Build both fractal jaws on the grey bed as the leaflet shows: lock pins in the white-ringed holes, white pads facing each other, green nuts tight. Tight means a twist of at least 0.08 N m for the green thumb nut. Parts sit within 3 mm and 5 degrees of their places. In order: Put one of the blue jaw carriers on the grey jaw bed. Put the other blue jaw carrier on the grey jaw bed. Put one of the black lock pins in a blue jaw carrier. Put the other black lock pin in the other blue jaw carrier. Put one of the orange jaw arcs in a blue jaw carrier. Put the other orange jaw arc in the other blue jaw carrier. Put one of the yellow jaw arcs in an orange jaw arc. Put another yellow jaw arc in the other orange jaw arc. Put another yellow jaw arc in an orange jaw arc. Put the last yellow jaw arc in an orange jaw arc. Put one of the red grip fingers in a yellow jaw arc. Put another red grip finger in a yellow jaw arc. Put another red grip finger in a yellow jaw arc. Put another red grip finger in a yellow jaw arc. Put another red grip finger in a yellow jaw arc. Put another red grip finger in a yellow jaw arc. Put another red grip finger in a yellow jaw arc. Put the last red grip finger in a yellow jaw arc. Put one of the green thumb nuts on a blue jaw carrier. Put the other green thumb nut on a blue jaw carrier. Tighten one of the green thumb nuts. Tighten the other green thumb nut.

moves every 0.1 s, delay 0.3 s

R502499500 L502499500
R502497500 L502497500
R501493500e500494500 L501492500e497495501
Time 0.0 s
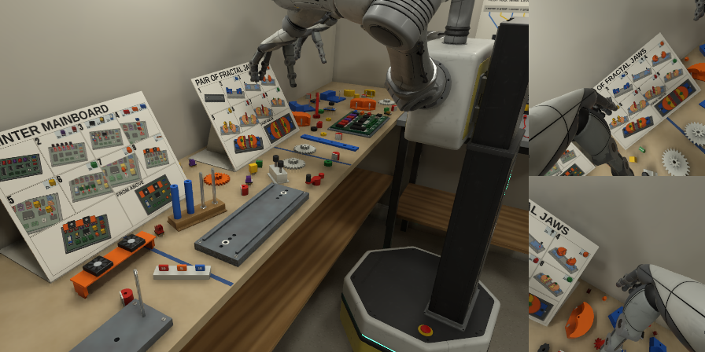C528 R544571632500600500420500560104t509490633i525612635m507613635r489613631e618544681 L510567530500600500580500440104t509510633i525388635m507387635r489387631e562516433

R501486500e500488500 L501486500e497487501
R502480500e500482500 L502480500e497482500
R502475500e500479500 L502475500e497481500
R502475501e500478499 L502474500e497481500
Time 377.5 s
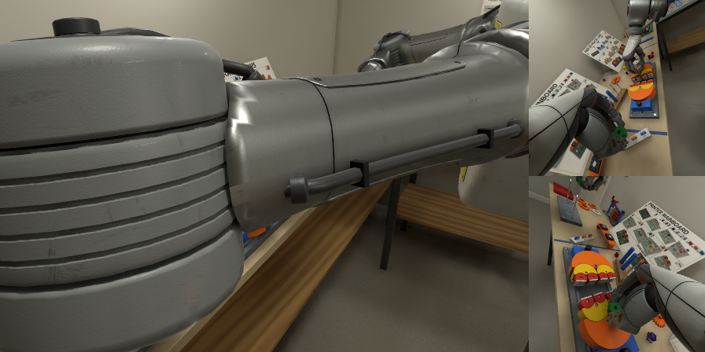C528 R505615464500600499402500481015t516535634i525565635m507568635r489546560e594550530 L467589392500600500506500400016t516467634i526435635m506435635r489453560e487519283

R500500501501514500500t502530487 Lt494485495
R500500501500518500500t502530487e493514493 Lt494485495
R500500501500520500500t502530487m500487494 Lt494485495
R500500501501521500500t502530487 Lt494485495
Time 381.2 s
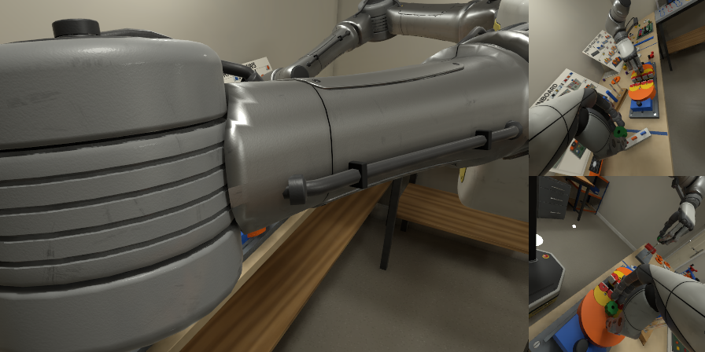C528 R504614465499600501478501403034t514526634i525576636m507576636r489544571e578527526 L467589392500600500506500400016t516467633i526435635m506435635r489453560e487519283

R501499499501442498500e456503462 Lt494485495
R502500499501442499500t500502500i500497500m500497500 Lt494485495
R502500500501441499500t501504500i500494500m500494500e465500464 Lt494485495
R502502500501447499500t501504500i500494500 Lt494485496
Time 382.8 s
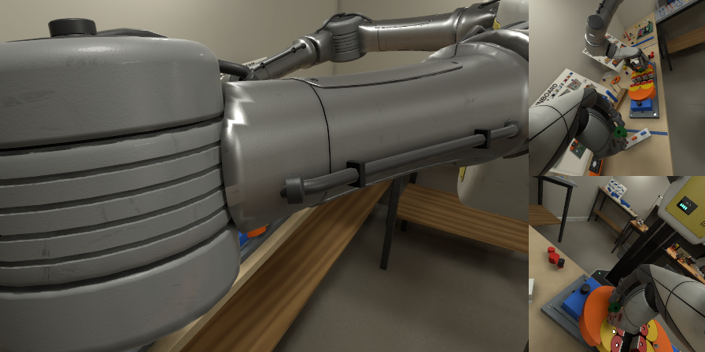C528 R505616464501600501588500452014t516535634i526563635m506568635r489544569e554536506 L467589392500600500506500400016t516467634i526435635m506435635r489453560e487519283

Rt503530487m498480491r500501497 Lt494485495
Rt503529488r500501497 Lt494485495
R501500500500500501500t502529488r500501497 Lt494485495
Rt501518494i498494498m499487495r500500499 Lt494485495
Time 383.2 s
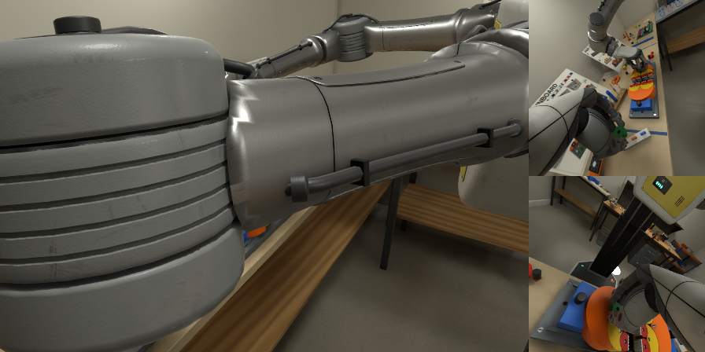C528 R505615464501600500572499430012t516537634i526560634m508569636r489544565e558537511 L467589392500600500506500400016t516467634i526435635m506435635r489453560e487519283

Rt500503499i500499499m500498499r500499501 Lt494485495
Rt500500499i500501500m500501500r500499502 Lt494485495
Rt500500499 Lt494485495
Rt500500499i500501500 Lt494485495
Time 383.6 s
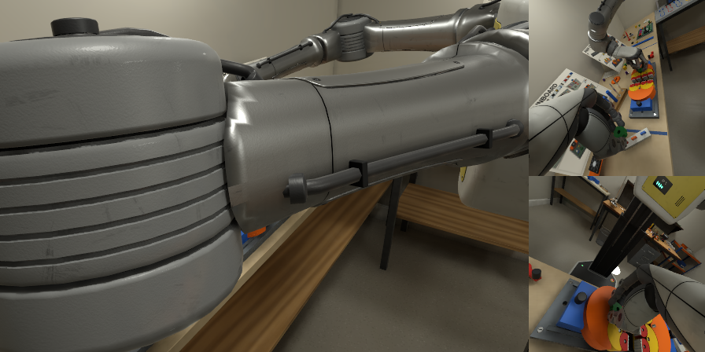C528 R505615464500600500572500430012t516536634i526560634m507569636r489545562e559537511 L467589392500600500506500400016t516467634i526435635m506435635r489453560e487519283

Rt500499500m500501500 Lt494485495
Rt499497501i500504500m500504500 Lt494485495
Rt499493501i500512500m500507499r500500503 Lt494485495
Rt499492500i500515500r500500505 Lt494485495
Ri498513500m500502499r500500506 Lt494485495
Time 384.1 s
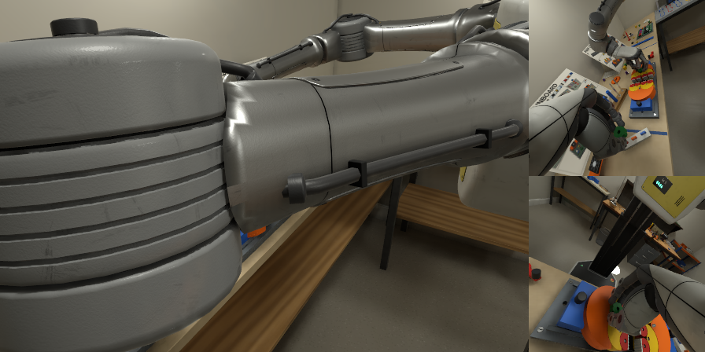C528 R505615464500600500571500430016t516534633i527562635m507571636r489544564e559537511 L467589392500600500506500400016t516467633i526435635m506435635r489453560e487519283

Rt500497500i499504501m500499500 Lt494485495
Ri499498501m499498500r500500503 Lt494485495
Lt494485495
Ri500498500m500499500 Lt494485495i499508497
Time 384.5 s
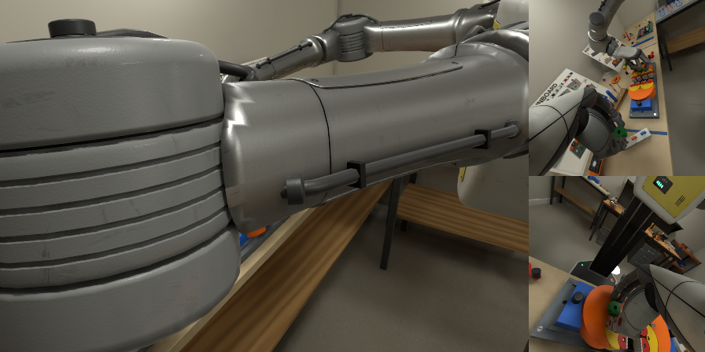C528 R505616464500600500572500430035t515526634i526578635m507578635r489544568e559537511 L467590392500600500506500400016t516467633i526435635m506435635r489453560e487519283

L504501506500497500500t494485495
L512507521500489500500t494485495
R501499500 L519512536499482500500t494485496
R501497501 L524514545500478500500t494485496
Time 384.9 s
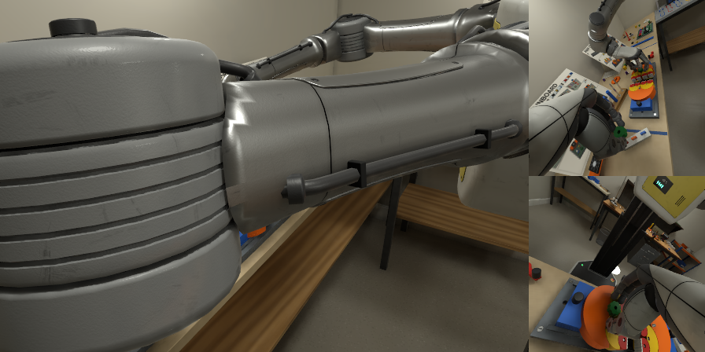C528 R505616464500600500572500430034t514525634i525576636m507576635r489544571e559537511 L467589392500600500506500400016t516467633i526435635m506435635r489453560e487519283

R501493501e498495499 L525514549500475501500t494485496
R502487500e498490500 L525514549501474501500t494485495
R503479501500502500500 L525514549501475501500t494484495
R506472503500508500500 L525514549501475501500t494484495
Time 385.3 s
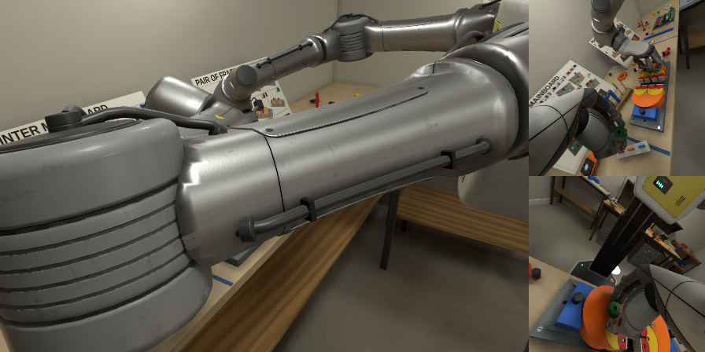C528 R505615464500600500572500430034t514525634i525576635m507576635r489544571e559537511 L473594404501600499527499404016t516467634i527435635m506435635r489453560e481533292

R510470508500515500500 L525514547500476501500t494485495
R516476513500523500500 L522516540500480501500t494485495
R519483515499530500500e538484529 L517516531500485501500t494485495
R520488516499532500500 L512516520500490501500t494485495
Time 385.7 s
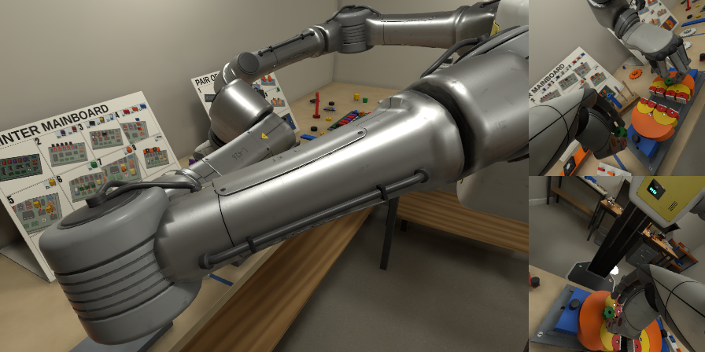C528 R505607465500600500568500427034t514525634i525576635m507576635r489544571e561531514 L482600424501600500560500420016t516467634i527435635m506435635r489453560e474556317

R519489516500532500500 L507514510500494501500t494485495
R519491515500532500500 L503512503t494485495
R519491515499532500500 L502508501500499500500t494485495
R520491515499532500500e547485516 L501506500t494485495
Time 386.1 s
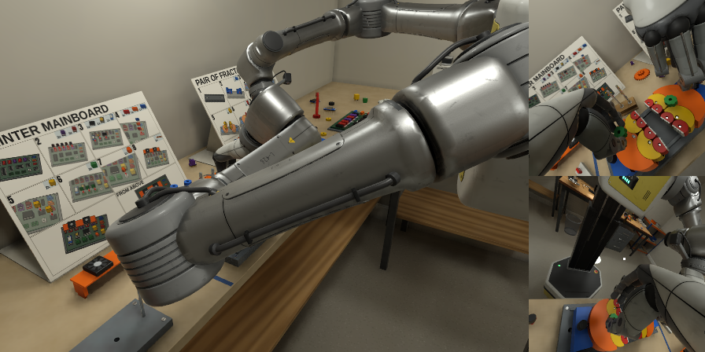C528 R512600471500600500535500406034t514525634i525576635m507576635r489544571e576524525 L489607438501600500577500436016t516467634i527435635m506435635r489453560e476569338

R520491516499532500500e545480512 L501504500t494485495
R519490515500532501500 L501503499t494485495
R519490515500531501500 Lt494485495
R519491515500531500500 L500500499t494485495
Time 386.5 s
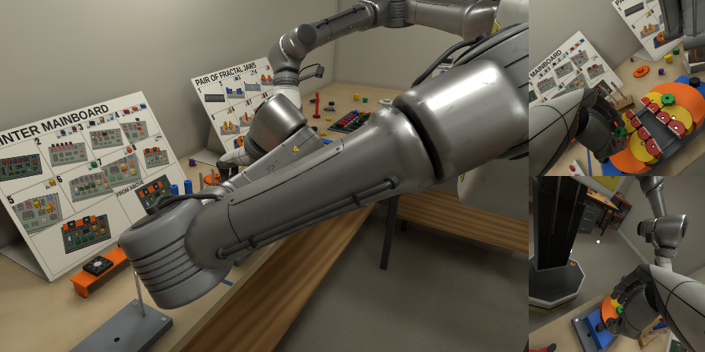C528 R520596478500600501489501401034t514525634i525576635m507576635r489544571e595518533 L490611439501600500579499438016t516467634i527435635m506435635r489453560e478572340

R519491515500531500500 Lt494485495
R518491513500530500500 Lt494485495
R515493510500524501500 Lt494485495
R508496504500513501500 Lt494485495
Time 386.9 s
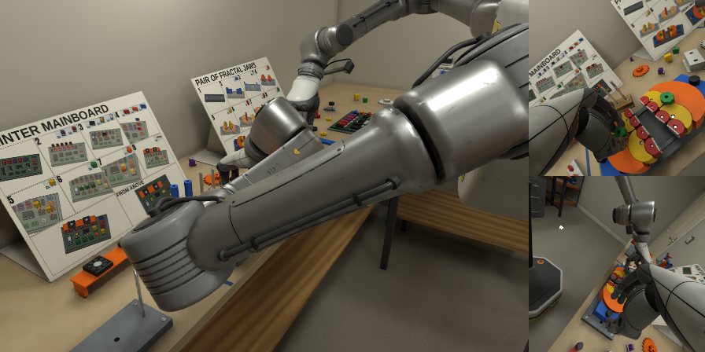C528 R527592485500600500446501416034t514525634i525576635m507576635r489544571e614509536 L490612439501600500578500438016t516467634i527435635m506435635r489453560e478572340

Lt494485495
Lt494485495
Lt494485495
Lt494485495
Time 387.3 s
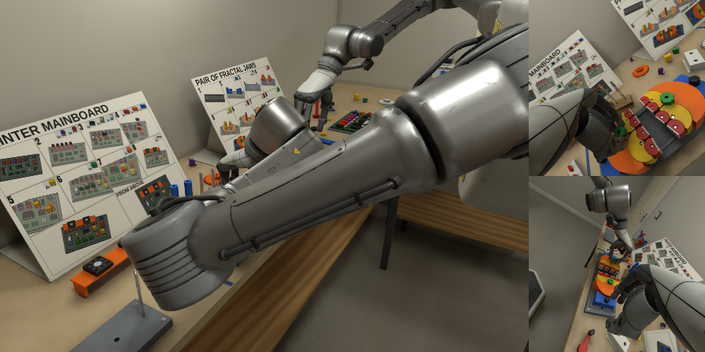C528 R533590489500600500422500438034t514525634i525576635m507576635r489544571e628506536 L490612439501600500578500438016t516467634i527435635m506435635r489453560e478572340

Lt494485495
R501499497 Lt494485495
Lt494485495
R500499497 Lt494485495
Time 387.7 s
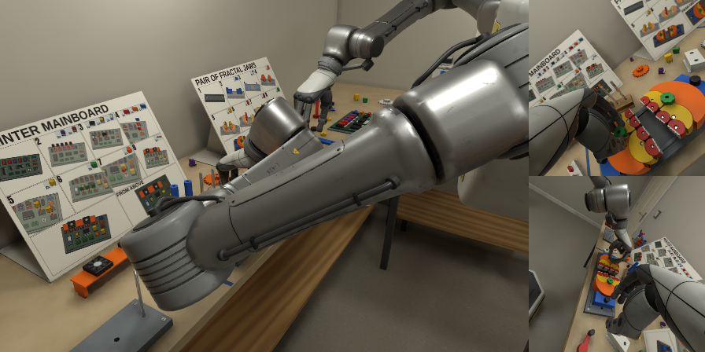C528 R533590489500600500421500438034t514525634i525576635m507576635r489544571e628507536 L490612440501600500578500438016t516467634i527435635m506435635r489453560e478572340

Lt494485495
Lt494485495
Lt494485495
L501500499t494485495
